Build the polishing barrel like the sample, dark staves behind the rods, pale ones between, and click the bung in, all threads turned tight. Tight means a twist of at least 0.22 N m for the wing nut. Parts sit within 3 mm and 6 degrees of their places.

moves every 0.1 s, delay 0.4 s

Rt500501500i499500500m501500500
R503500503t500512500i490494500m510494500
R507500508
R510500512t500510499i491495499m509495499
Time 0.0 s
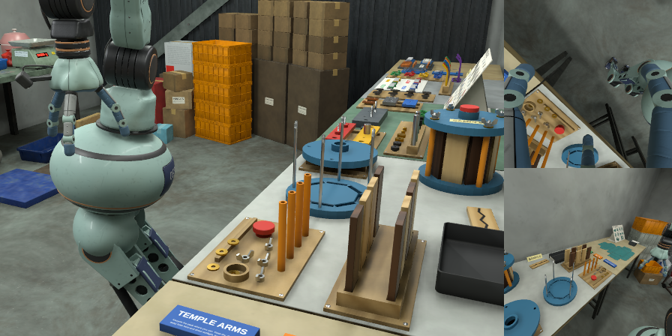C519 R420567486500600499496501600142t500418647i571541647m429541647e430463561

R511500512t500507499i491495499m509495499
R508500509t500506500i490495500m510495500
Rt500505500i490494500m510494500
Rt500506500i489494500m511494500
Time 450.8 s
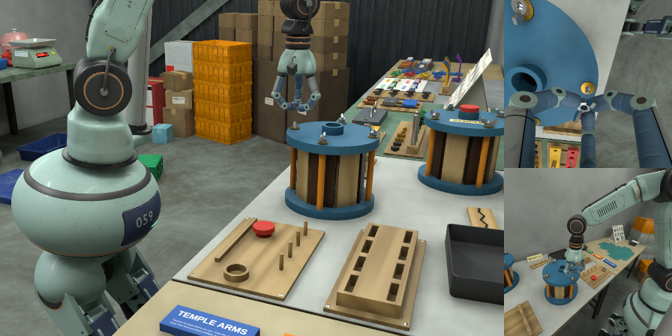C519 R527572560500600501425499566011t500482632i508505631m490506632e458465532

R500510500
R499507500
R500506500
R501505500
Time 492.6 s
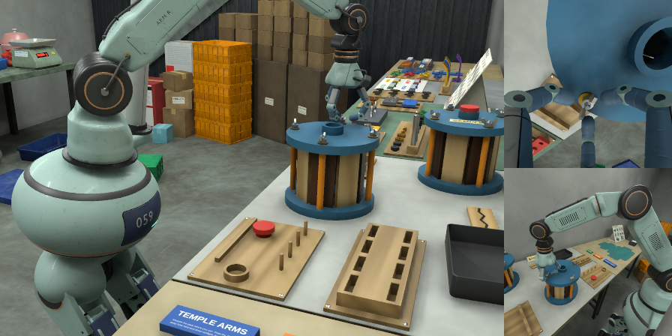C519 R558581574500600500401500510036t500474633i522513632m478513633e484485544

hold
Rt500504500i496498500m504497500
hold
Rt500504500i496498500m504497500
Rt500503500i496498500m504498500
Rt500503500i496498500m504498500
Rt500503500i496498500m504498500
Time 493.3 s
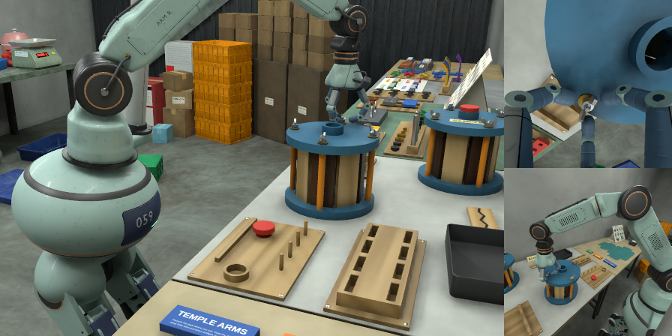C519 R558582574500600500401500510030t500477633i520511632m480511633e485485544

Rt500504500i496497500m504498500
Rt500504500i496497500m504497500
Rt500504500i496497500m500499500
Rt500505500i495497500m499500500
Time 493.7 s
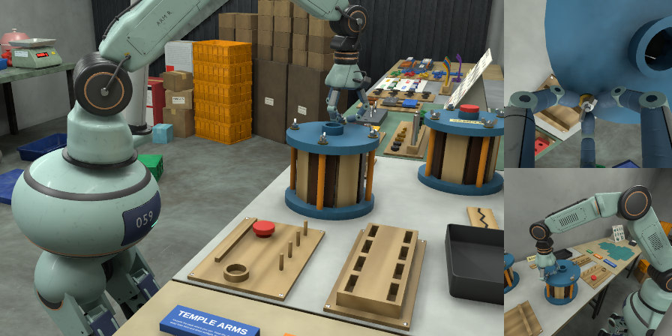C519 R558582574500600500401500510022t500480633i516509633m484509633e485485544

Rt500500499i495497499
Rt500499499i495496499
R500501501i495496498
Ri499498498m501499499
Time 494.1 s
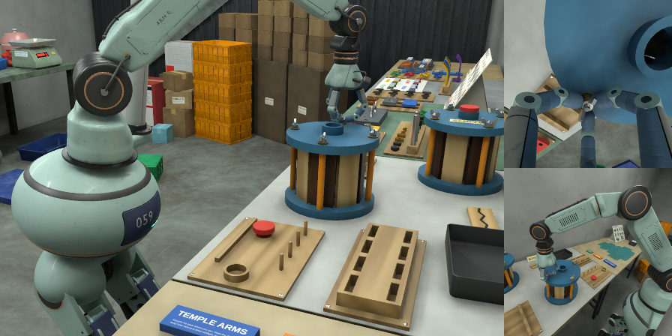C519 R558582574500600500401500510015t500485633i511508634m485509633e485485544

Rt500507496i491494492m509495494
Rt500513492i484489485m516491487
Rt500516489i479486480m520488483
Rm518488484
R501500501500512500500
R501500501500533500500
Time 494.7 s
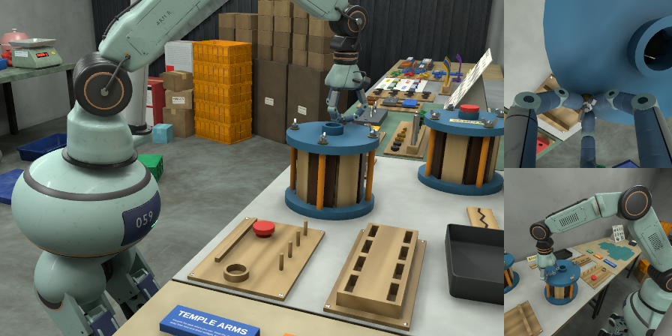C519 R558582574500600500401500510011t500486632i510507633m488508631e485485544

R501500501499549499500i479487480m517488485
R501500500499553500500
R501500500500554500500
R501500500500555500500
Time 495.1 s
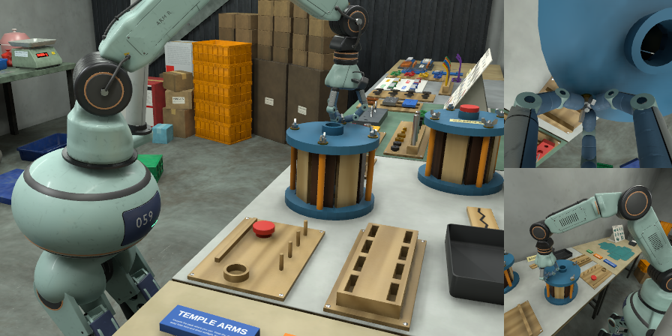C519 R558582574500600500405500532010t500486632i510506633m489508631e485485544

R501500500500555500500
R501500499499554500500
R501500499499554500500
R500500499500554500500i478488479m515486484
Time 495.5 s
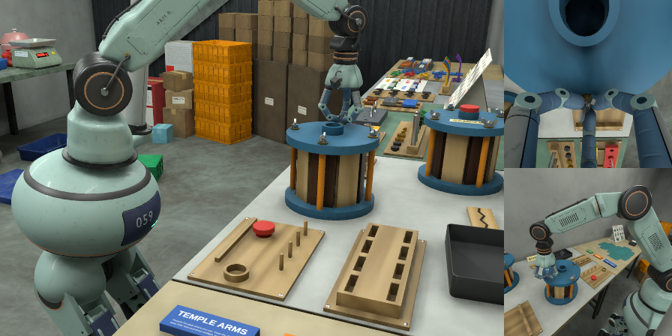C519 R558582574500600500457500590010t500486632i510506633m489508631e484485544

R500500499500555500500
R500500499500555500500t500515488i477491479m514485485
R500500499499555500500
R500500499500554500500i476492479m512483485
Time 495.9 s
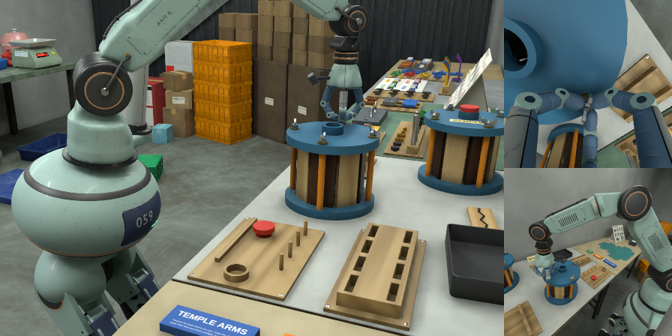C519 R559582575500600500534500594010t500486632i511504633m491510631e485485545

R500500499500555499500
R501500499500556499500m508479486
R501500499500543499500
R500500499500521499500i475495479m504478488
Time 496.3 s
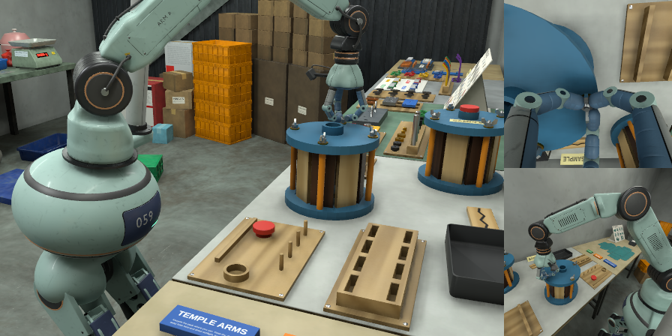C519 R559582575499600500591501541010t500486632i511503633m494513630e485485545

R500500499500507499500t501516488m503478489
Rt501516488m501477490
hold
Rt500509494i487496491m503489495
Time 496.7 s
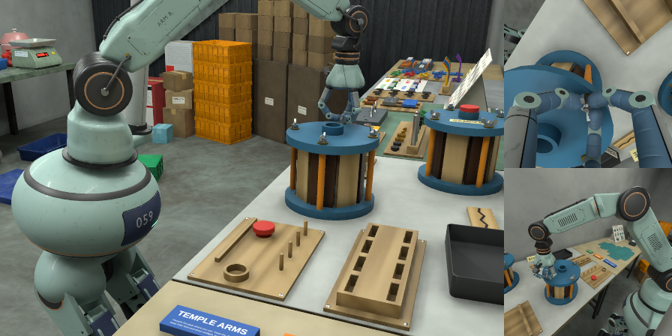C519 R559582574499600500599501485010t500485632i512502633m498512629e485485545

Rt500500499i499500500m501500500
Rt500498500i502501500m498501500
Rt500496500i504503500m496501500
Rt500489502i511508500m487504501
Rt500487501i511510500m482504503
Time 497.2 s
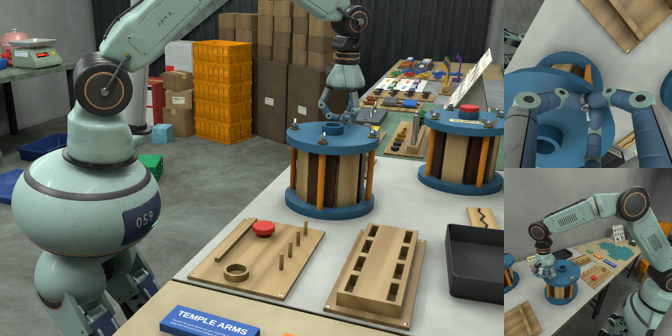C519 R559582574499600500599501484011t500485632i512501633m498513629e485485545

Rt500494500i507508500m480504503
Ri502504500m480497503
Rt500502500i500502500m487495502
Ri499501500m499496501
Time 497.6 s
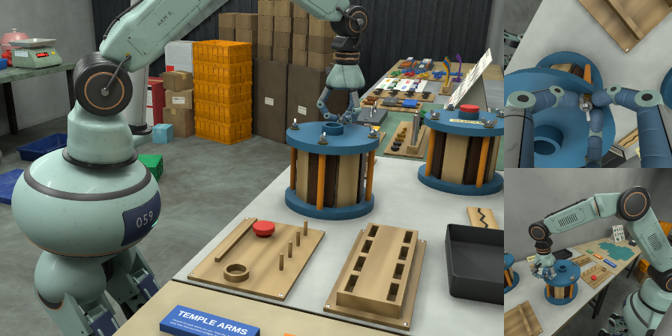C519 R559582574500600500599500483024t500477633i518506633m493517629e485485545

Rm505498500
hold
hold
hold
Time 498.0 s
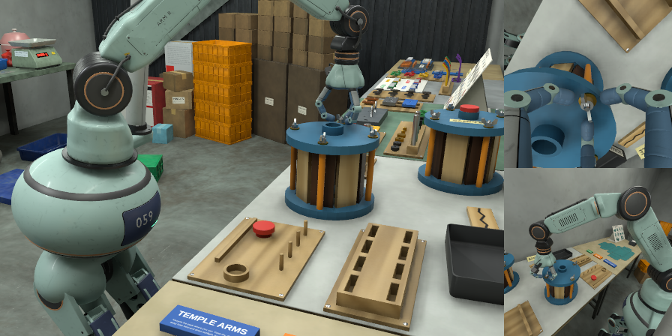C519 R559582574500600500598500483040t500474633i523512633m472514633e485485544

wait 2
R500495500
R500489500
R500480500
R500476500
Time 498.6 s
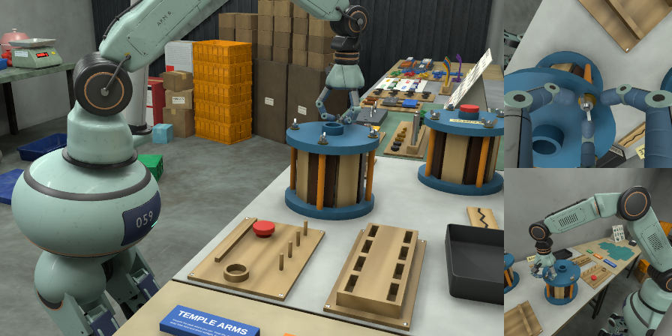C519 R559582574500600500598500483036t500474633i522513633m477513632e485485545

R500479500
R500485500
hold
R500498500
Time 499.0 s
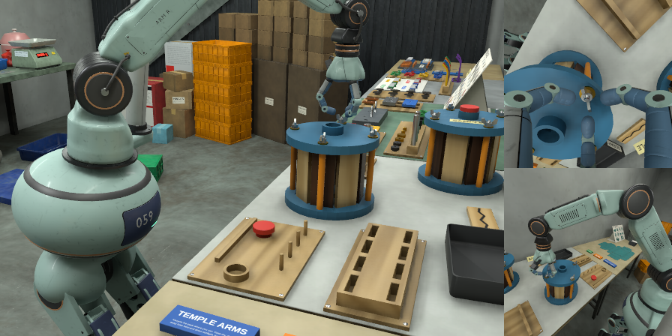C519 R559575574500600500599500483036t500474633i522513633m477513632e483483544

hold
hold
Rt500498502i502501502m499501503
Rt500486510i512507510m488507511
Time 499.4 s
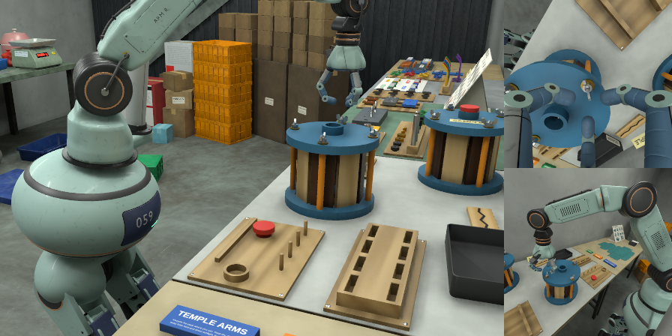C519 R559571574500600500599500483036t500474633i522513633m477513632e482482544

Rt500467515i530517515m471517515
Rt500455512i540523512m461522512
Rt500459503i536520503m465520503
Rt500475498i522513498m478513498
hold
Rm496502499
hold
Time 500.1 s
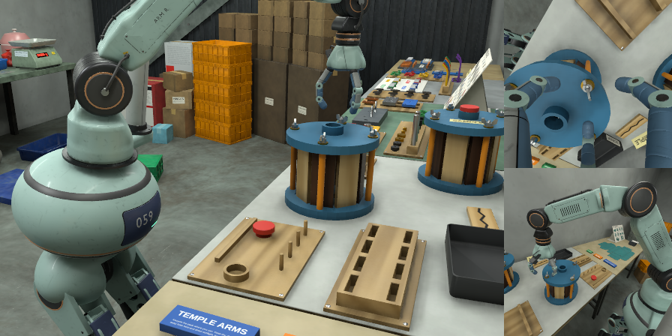C519 R559571574500600500599500483113t500435649i556532649m444532649e482482544

R500496500t500513500i490494500m510494500
R500490499
R496484494500499500500t500511500i491494500m509495500
R490481485500497500500t500507499i491495499m509495499
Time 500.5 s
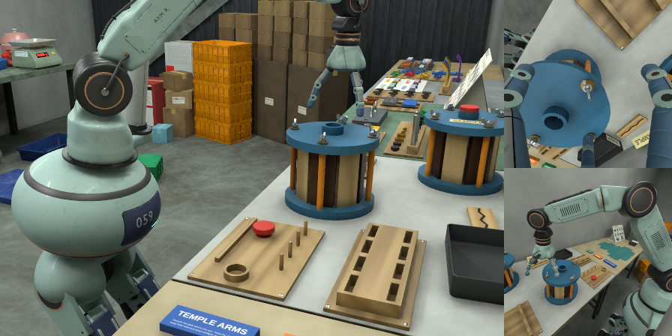C519 R559571574500600500599500483142t500418646i571541647m429541646e482482544

R482486474500494500500t500505500i491495500m509495500
R473498462500492501500t500505500i490495500m510494500
R468506454500490501500t500506500i490494500m510494500
R465509451500489500500t500507500i490494500m510494500
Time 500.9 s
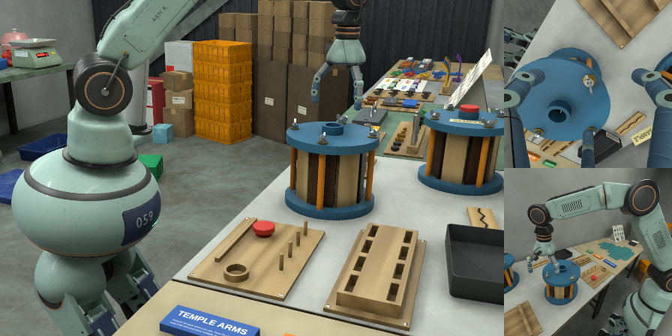C519 R557565571500600500599500485119t500433647i558533647m441534647e479479541

R464509450500489500500t500508500i490494500m510494500
R464510449500489501500t500508500i490494500m510494500
R465510450499489501500t500508500i491495500m509495500
R465510450499489501500t500508500i496497500m504498500
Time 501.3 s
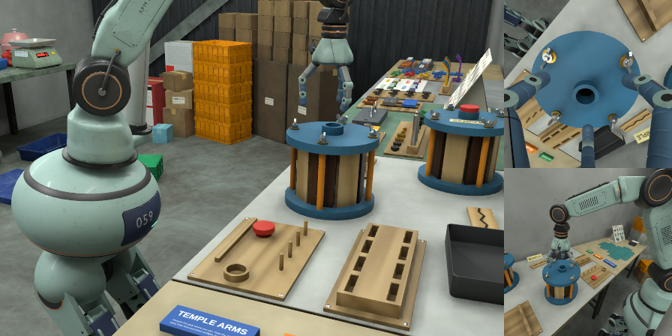C519 R546565555500600500600500497098t500439647i548528647m452528647e470472534

R465510450499489500500t500509500i497498500m503498500
R466512450500489500500t500502499i496498499m504498499
R467518452500489501500t500510498i484491496m516491496
R469527455499490501500t500505500i499500500m501500500
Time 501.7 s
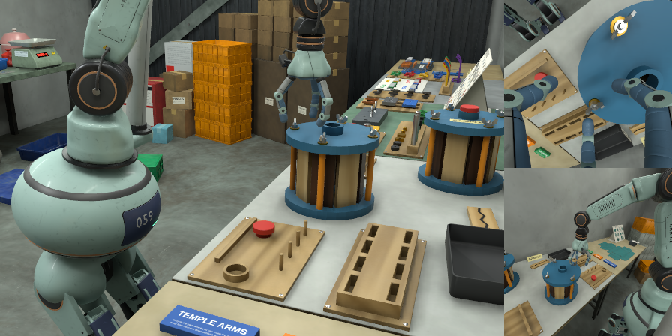C519 R529570531500600500599500516073t500450647i536521647m464521647e454463524

R474538462499492501500
R481548472499494500500t500501501
R488554481499496500500
R494552491
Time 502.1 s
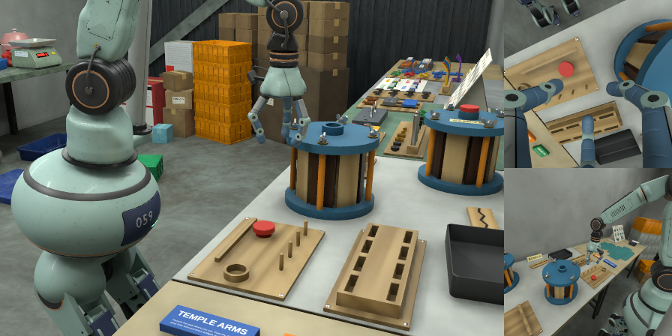C519 R514579510500600501595500531053t500460646i527516645m473516645e448461520

R497542497m499500500
R499527499
R500515500
hold
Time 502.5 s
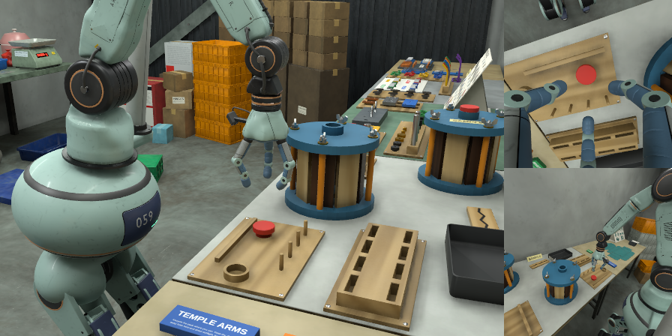C519 R508598501500600500593500537062t500461647i533520647m467520647e456465516

hold
hold
hold
R500506500
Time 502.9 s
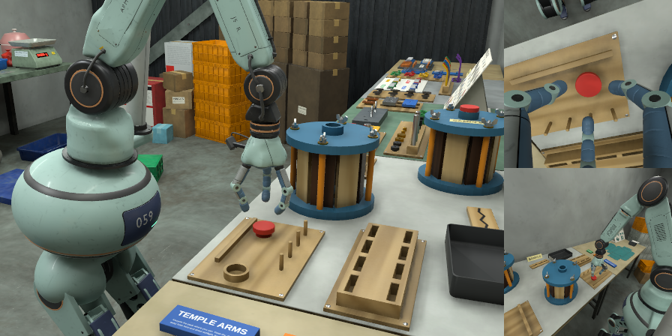C519 R508608501500600500593500537063t500461647i534520647m466520647e466470513

R501513500
R502520499501499500500
R502525499t500505500i496497500m504498500
R501522499
R500515500t500505500i496497500m504498500
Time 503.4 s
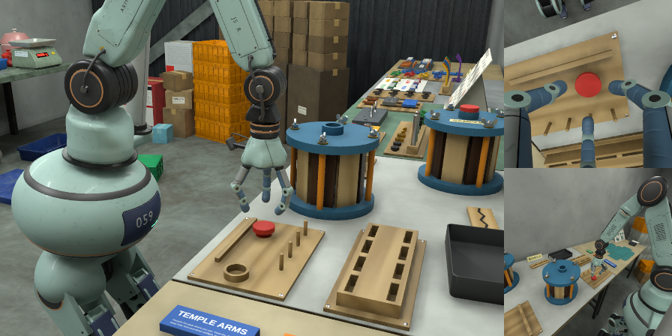C519 R508610501500600500593500537063t500461647i534520647m466520647e468472512

R499508500t500505500i496498500m504498500
Rt500505500i496498500m504497500
Rt500505500i496498500m504497500
Rt500505500i496498500m504498500
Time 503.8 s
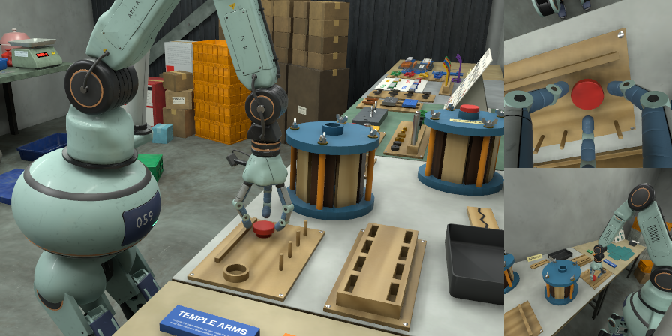C519 R509618500500600500592500538056t500464647i531518647m468518647e475477510

Rt500499500i499500500m501499500
Rt500514494i482489492m518490492
Rt500528486i466480479m534480479
Rt500538478i457475465m543475466
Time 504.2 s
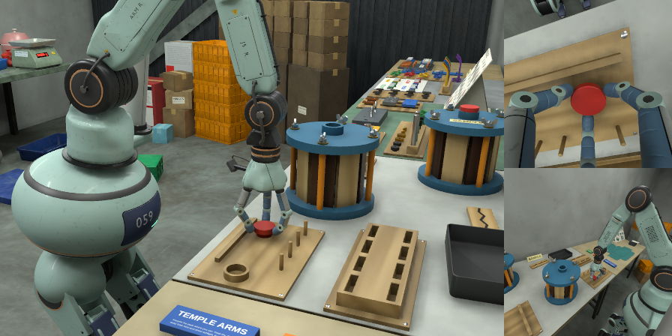C519 R508621500500600500592500538046t500470647i527516647m473516647e476478509

R500499500t500536479m542476467
R500494500i458475466
R500487500
R500474500
R501462501
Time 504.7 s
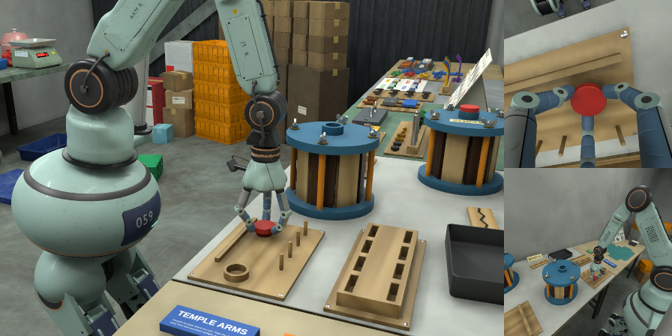C519 R508620500500600500592500538040t500473645i524515646m475514645e476478509

R503450503
R505444506
R510443513
R516444519
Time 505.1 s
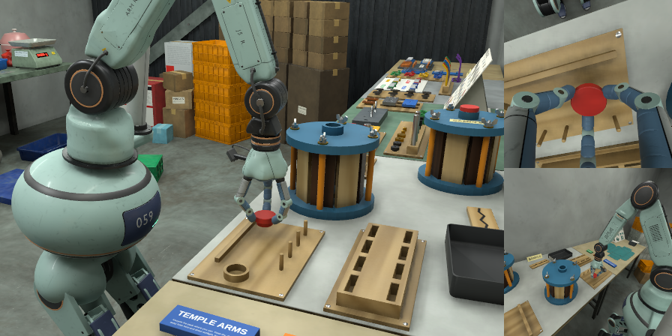C519 R509612500500600500593500538040t500473645i524515646m475514645e471474511

R522451527
R528457533i459473467
R532466538
R535472542
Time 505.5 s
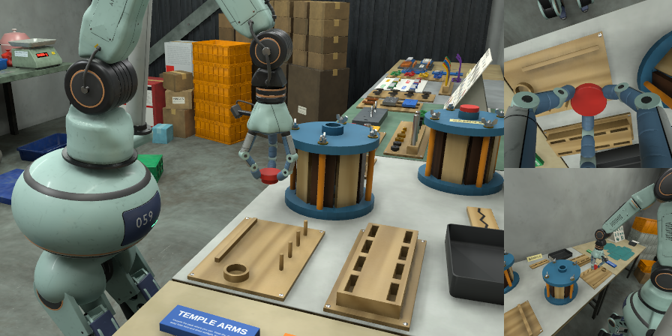C519 R513585506501600500592499538040t500473645i524515646m475514645e451462518

R537478545
R538482546500500500500
R538483546
R535485544
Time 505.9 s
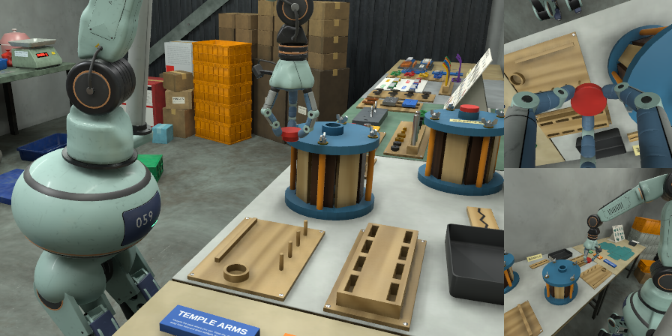C519 R526569522500600500592500538040t500473645i525515646m476514645e451462522

R531489539
R525496531
R517510520
R510521511
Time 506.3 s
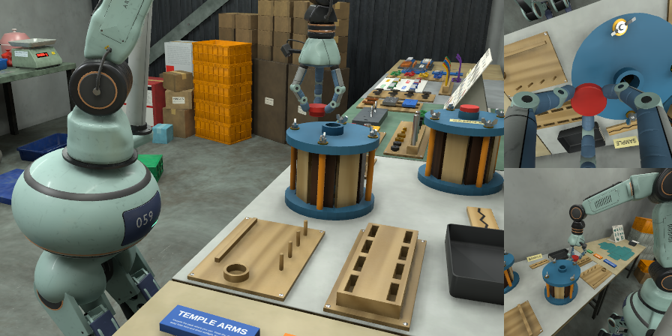C519 R540562539499600500593501538040t500473645i525515646m476514645e459465526

R504522504
R501516501
R499508500
hold
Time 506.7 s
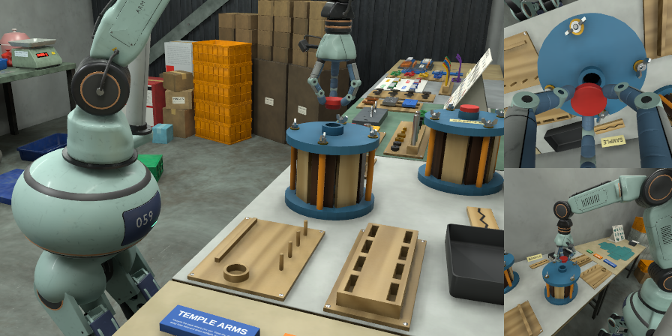C519 R550565551499600500592501538040t500473645i525515646m476514645e471472532

R500500500
hold
R500501500
R499504500
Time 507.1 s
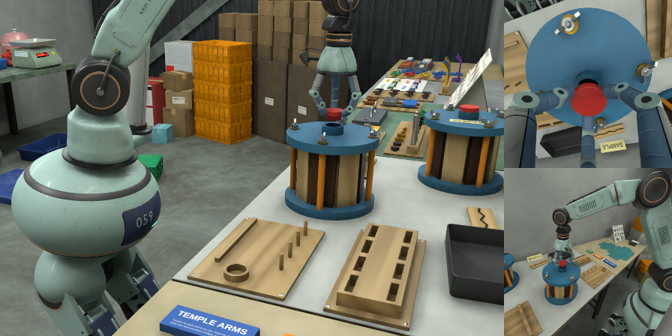C519 R550569552500600500592500538040t500473645i525515646m476514645e472473533

R499509500501500500500
R500510500
R500509500
R500509500
R500510500
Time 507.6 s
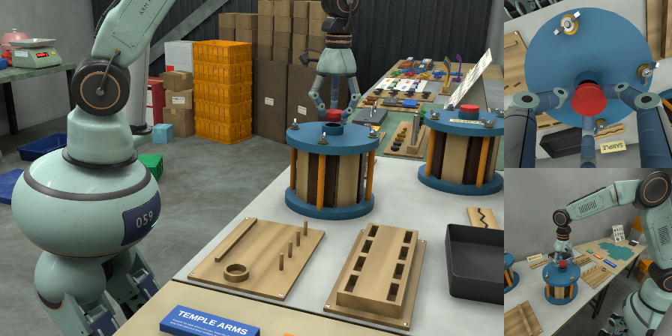C519 R550571552500600501593500538040t500473645i525515646m476514645e473473533

R500512500
R500513500
R500518500500500500500i458475467
R500521500
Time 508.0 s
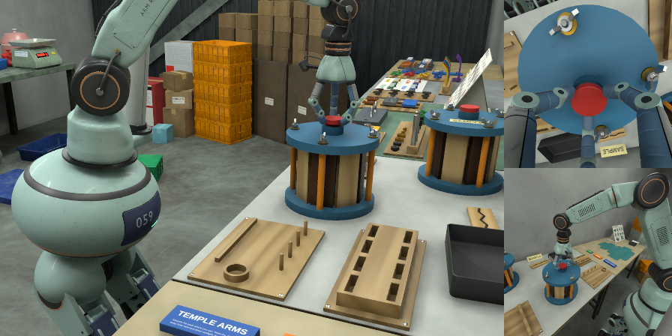C519 R550575552500600501592500538040t500473645i525515646m476514645e474474533

hold
hold
R500514501
R500509501
